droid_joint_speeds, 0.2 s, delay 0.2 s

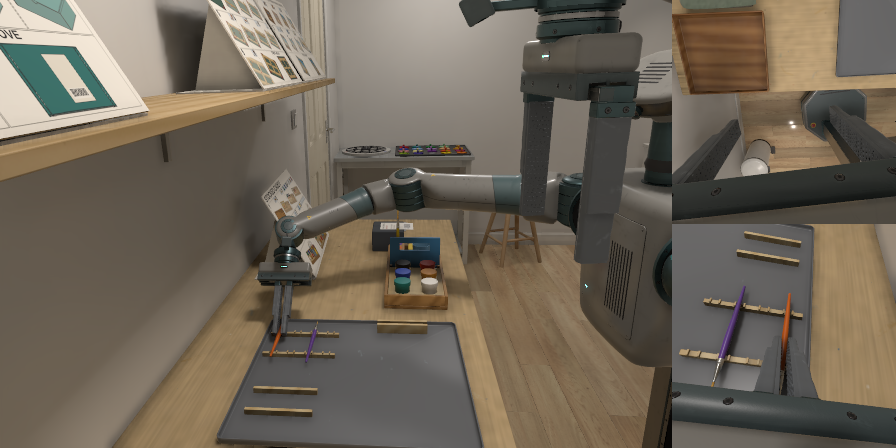R joints 89 38 -106 58 -35 62 -84, 766 -217 32, 6 70 -71, 100 -8 0, 8. L joints 165 55 -122 100 134 -115 43, 396 395 476, 0 0 -100, 0 -100 0, 128. Torso joints 605. Base. Camera 594 861 627, 3 -95 -30, -100 -2 -4

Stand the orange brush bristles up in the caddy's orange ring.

[0.56, 0.12, -0.16, 0.24, -0.04, 0.24, 0.22, 1.00, 0.00, -0.03, 0.01, -0.05, 0.01, -0.02, -0.02, 0.00, -0.016, 0.000, 0.000, 0.00]
